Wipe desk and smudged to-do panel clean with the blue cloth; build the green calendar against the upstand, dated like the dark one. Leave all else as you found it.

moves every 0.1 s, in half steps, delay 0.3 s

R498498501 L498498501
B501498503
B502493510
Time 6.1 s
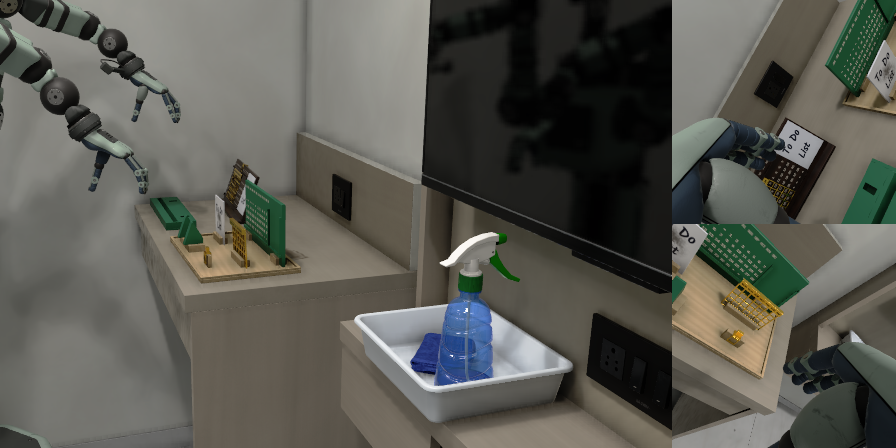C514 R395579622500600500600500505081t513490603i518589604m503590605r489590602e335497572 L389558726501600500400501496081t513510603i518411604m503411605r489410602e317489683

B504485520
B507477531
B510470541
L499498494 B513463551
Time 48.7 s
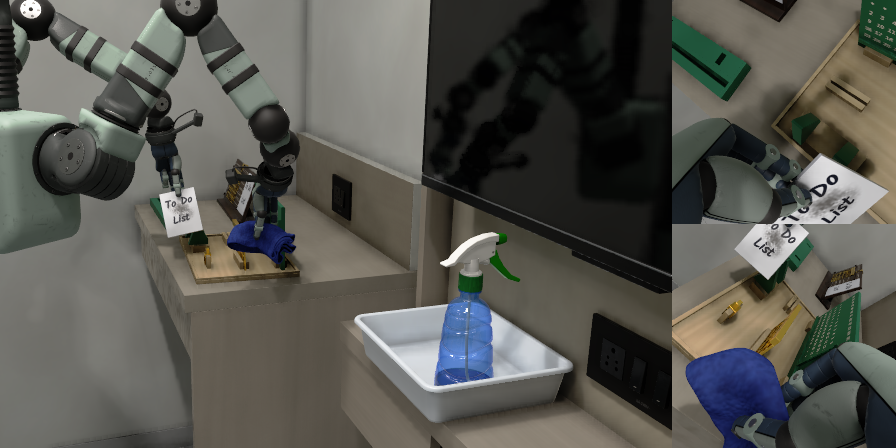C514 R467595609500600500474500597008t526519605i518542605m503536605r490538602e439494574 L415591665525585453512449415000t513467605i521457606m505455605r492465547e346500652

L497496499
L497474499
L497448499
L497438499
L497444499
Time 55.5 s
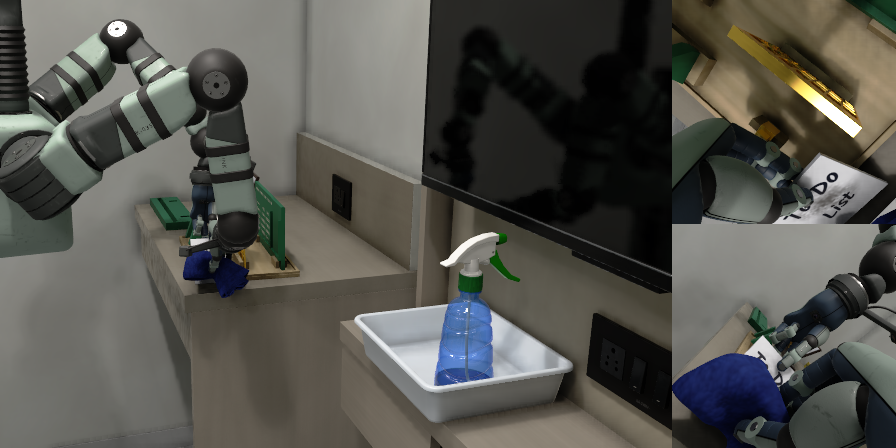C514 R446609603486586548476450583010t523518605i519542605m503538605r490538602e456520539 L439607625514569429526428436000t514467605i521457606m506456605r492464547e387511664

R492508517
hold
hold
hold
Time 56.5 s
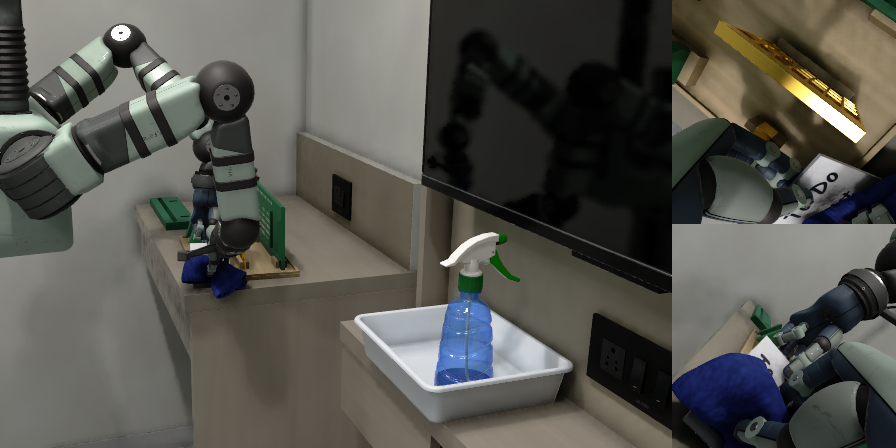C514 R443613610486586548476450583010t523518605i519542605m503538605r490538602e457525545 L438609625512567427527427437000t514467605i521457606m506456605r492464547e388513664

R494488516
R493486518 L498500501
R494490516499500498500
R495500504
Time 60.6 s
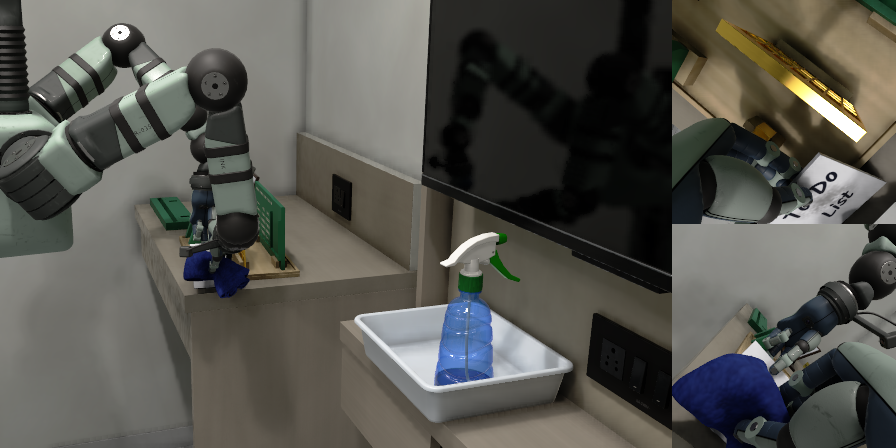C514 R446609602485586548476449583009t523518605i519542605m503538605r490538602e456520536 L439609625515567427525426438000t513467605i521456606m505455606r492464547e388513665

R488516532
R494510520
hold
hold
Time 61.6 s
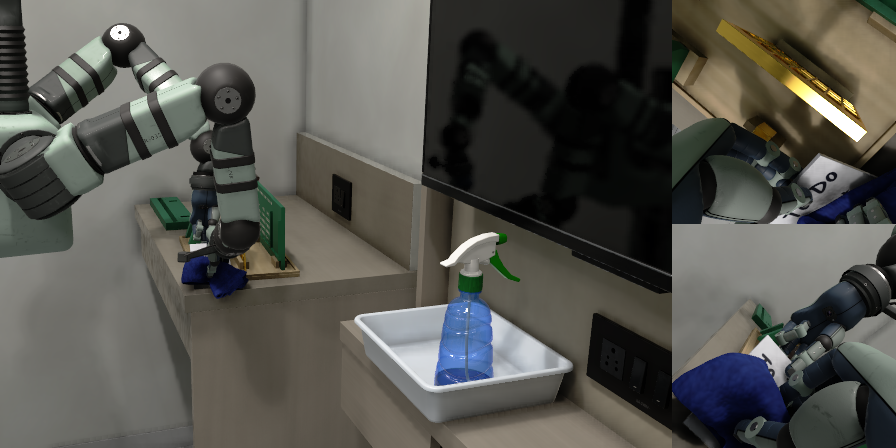C514 R443614611486586548476450583009t523518605i519542605m503538605r490538602e457525545 L439609625515567427525426438000t513467605i521456606m505455606r492464547e388513665

R496496506
R493490514
R493486518
R494490516
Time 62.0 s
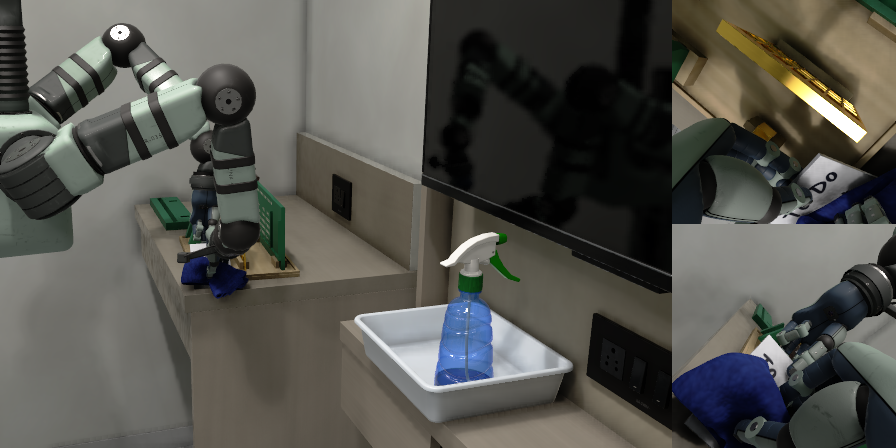C514 R443614611486586548476450583009t523518605i519542605m503538605r490538602e458526545 L439609625515567427525426438000t513467605i521456606m505455606r492464547e388513665

R496500506
R500510491
R501512488
R500504496
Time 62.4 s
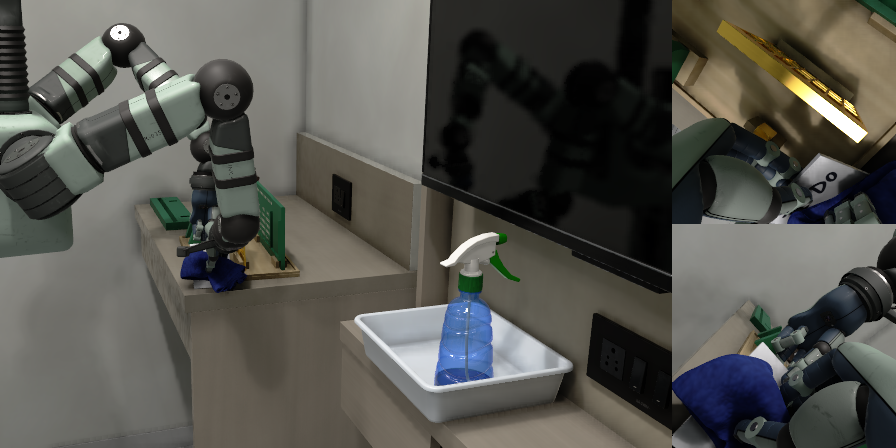C514 R442612614486587548476450583009t523518605i519542605m503538605r490538602e456524547 L438609625515567427525426438000t513466605i521456606m505455606r492464547e388513665

R497494508
R494490516
R496494511
R500508496
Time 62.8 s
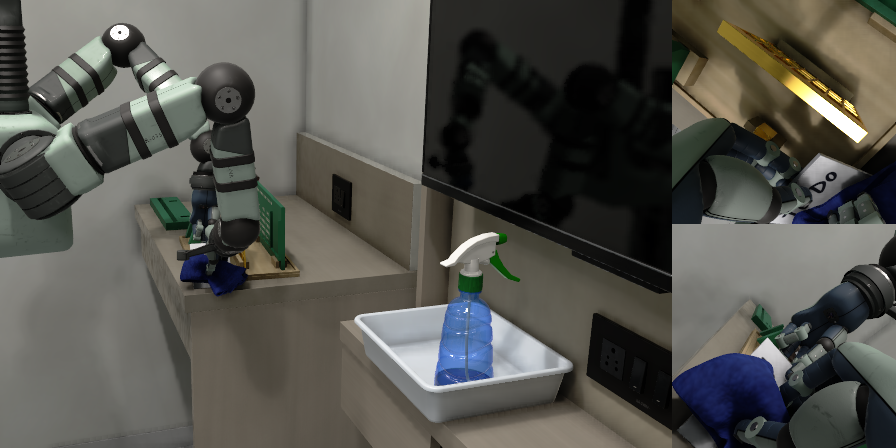C514 R443614613486586548476450583009t523518605i519542605m503537605r490538602e457525546 L439609625515567427525426438000t513466605i521456606m505454606r492464547e387513665

R501512487
R500510489
R498500501
R495490513
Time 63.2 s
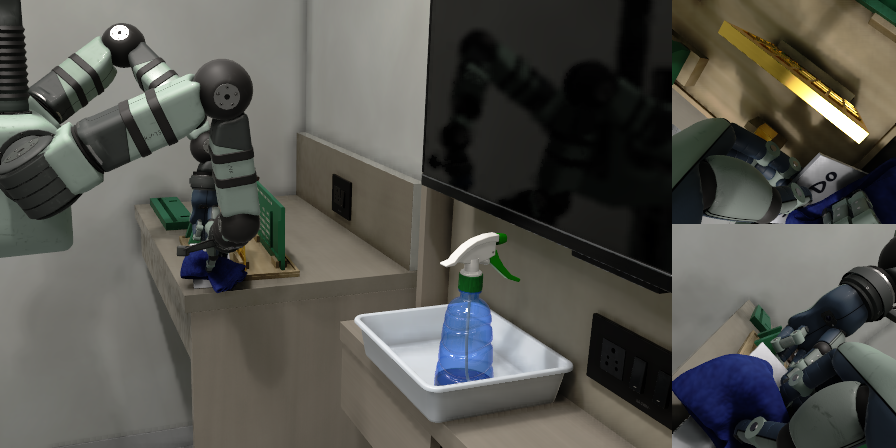C514 R442613615486586548475450583009t523518605i519542605m503537605r490538602e457525547 L438609626515567427525426438000t513466605i521456606m505454606r492464547e387513665

R495492513
R498504501
R501514488
R504518479
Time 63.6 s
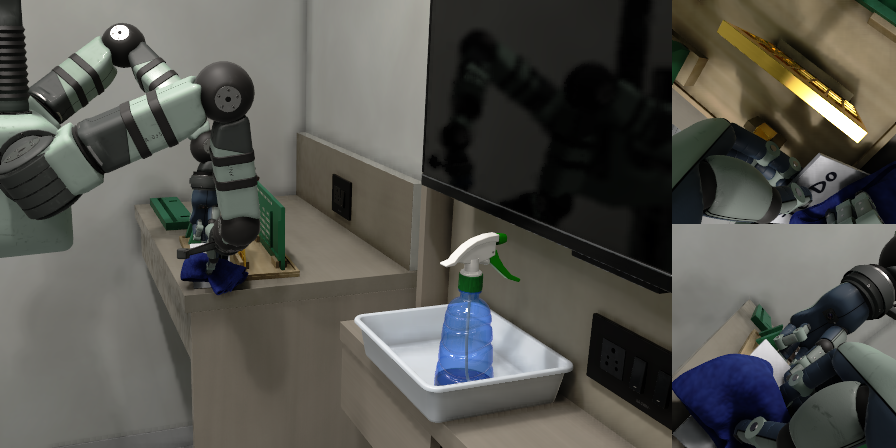C514 R442613614486586548476450583009t523518605i519542605m503537605r490538602e457525547 L439609625515567427525426438000t513466605i521456606m505454606r492464547e387513665

R503516481
R501510488
hold
hold
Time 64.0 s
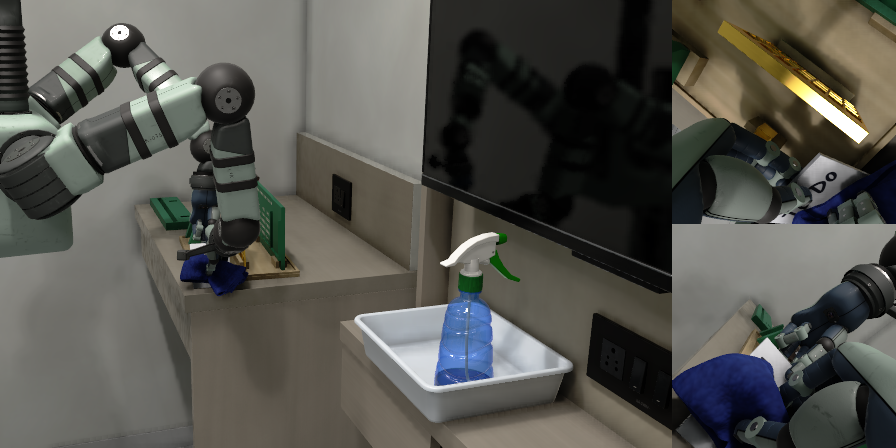C514 R443614613486586548475450583009t523518605i519542605m503537605r490538602e457526546 L438609626515567427525426438000t513466605i521456606m505454606r492464547e387513665

hold
hold
R501488487
R506474473
R509464461
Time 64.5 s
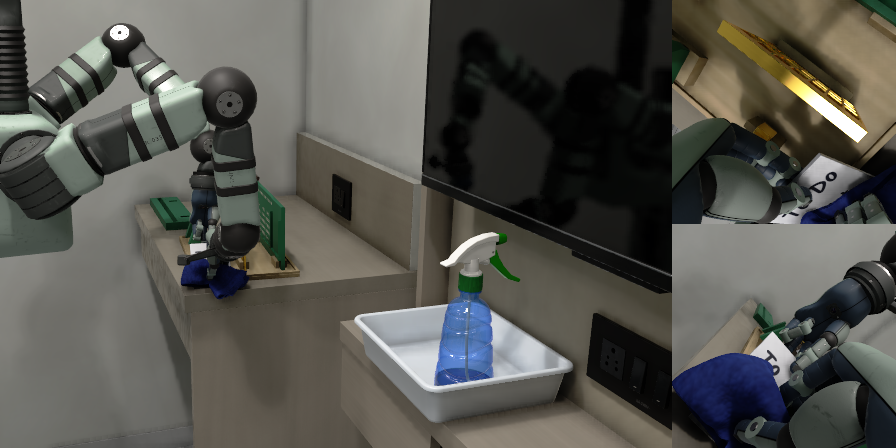C514 R443615612486586548476450583009t523518605i519542605m503537605r490538602e458527545 L438609625515567427525426438000t513466605i521456606m505454606r492464547e387513665

R511460451
R514462442
R516466436
R515474443
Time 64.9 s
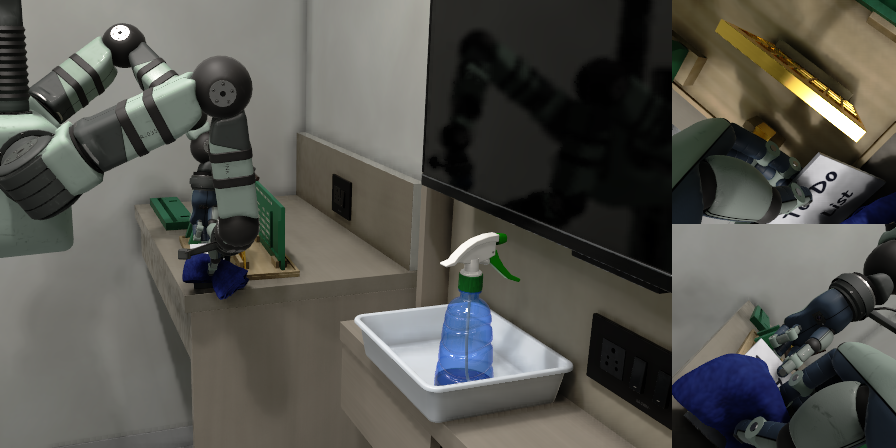C514 R445610606486587548476450583009t523518605i519542605m503537605r490538602e457523541 L439609625515567427525426438000t513466605i521456606m505454606r492464547e388513665

R512482458
R505492476500498500500
hold
R498498501
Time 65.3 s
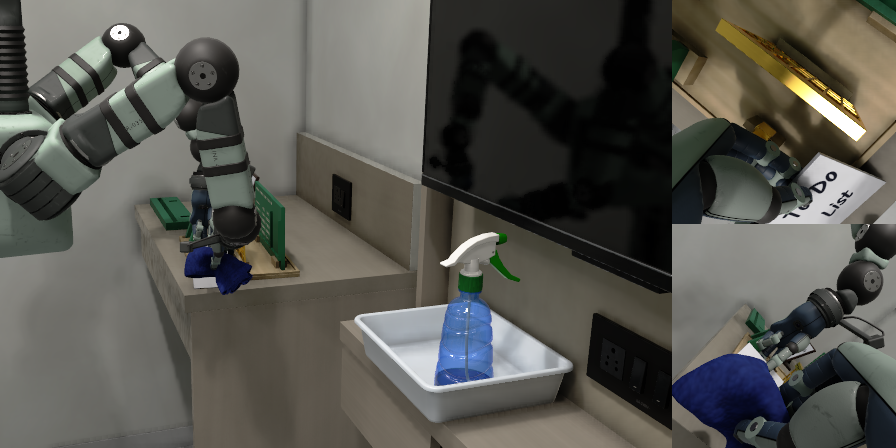C514 R449604593486587548476450583009t523518605i519542605m503537605r490538602e453516531 L439609625515567427525426438000t513466605i521456606m505454606r492464547e388513665

hold
hold
hold
Li497507497m500506497
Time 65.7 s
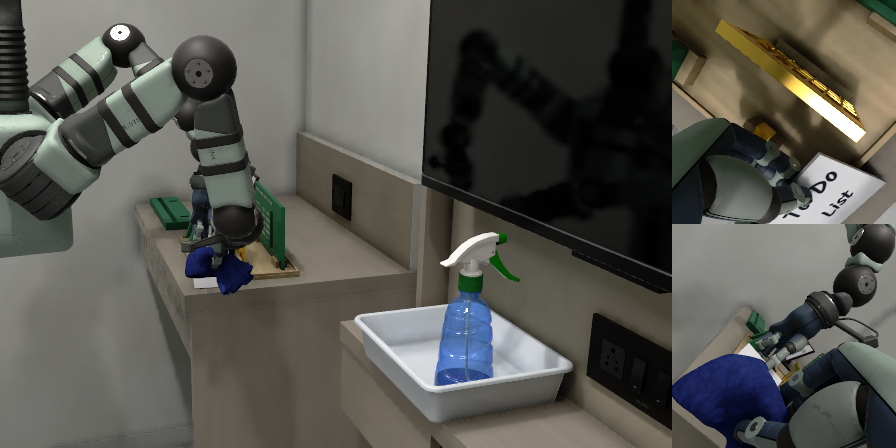C514 R449603591486587548475450583009t523518605i519542605m503537605r490538602e453515528 L439609625515567427525426438000t513466605i521456606m505454606r492464547e388513665

hold
R503498497498502501500 L498494501
R525496487497516503500 L498472501501504497500
R550492476494530507500 L498448501505510498500
R576488464489544509500 L495438498516526493500
R594486456487556510500 L495438498526542491500
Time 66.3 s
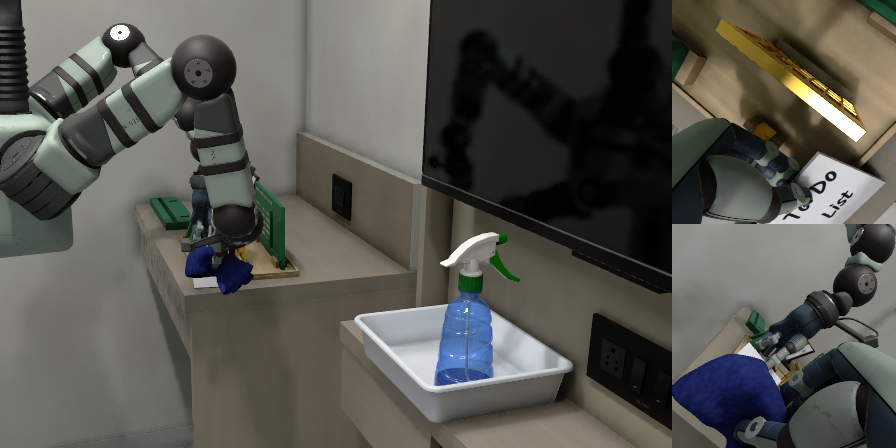C514 R449603591486587548476450583009t523518605i519542605m503537605r490538602e452515528 L439609625515567427525426438000t513466605i520456606m506455605r492464547e387513665

R603486451486562513500 L498440501532550488500
R607488451486562513500 L503442503532552488500
R607490451484562514500 L511444506532552488500
R606494453484562514500m502493496 L522444510532552488500
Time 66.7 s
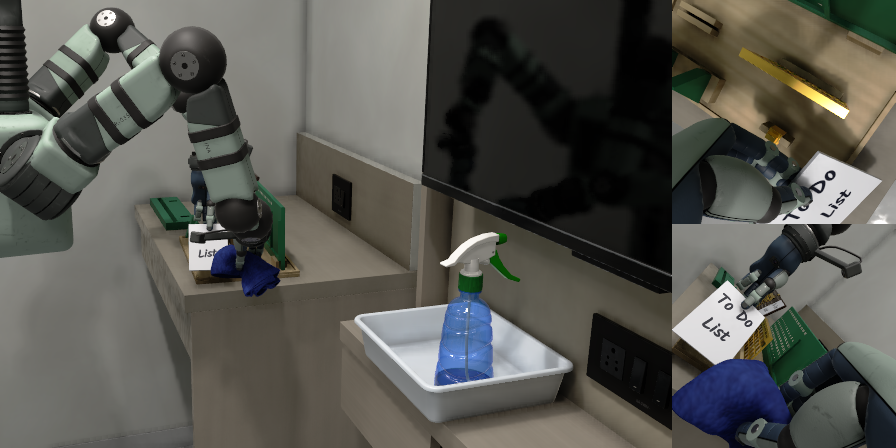C514 R465601584494589545504456589010t520517605i519542605m502538605r490538602e449512522 L438598626506574433510432427000t513466605i519455606m506455605r492464547e383504658

R606496453484562514500 L535442515534554487500
R606498453485562511500 L544444520534554487500
R607498451485564511500 L551444521533552486500
R607500451484564514500 L553444522531552486500
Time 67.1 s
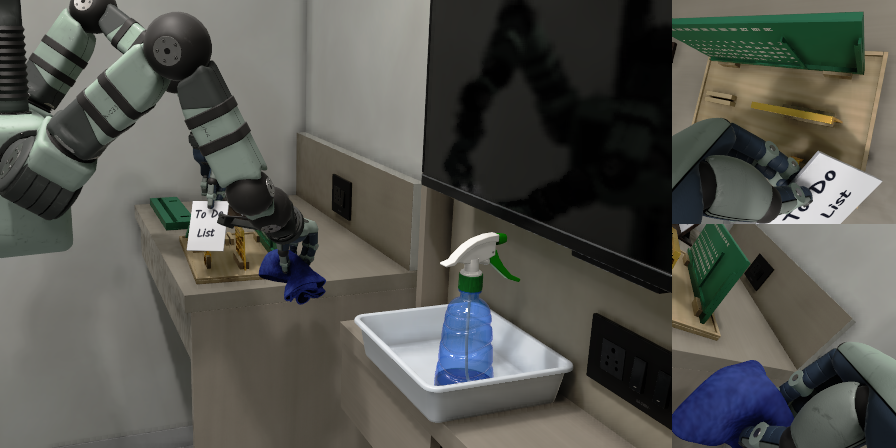C514 R488599574503593536547467582011t517517605i519542605m502540606r490538602e445507521 L440586627491588453475452416000t513466605i519455606m506455605r492464547e379495643

R608502453484562514500 L555444522531552486500t501488495i499507498m499504498e504498470
R608506453484562514500 L554446524532552488500e508502488
R607510451484564514500 L554448524532552488500e509504500
R607512451483564512500 L549450522532550488500e504504500
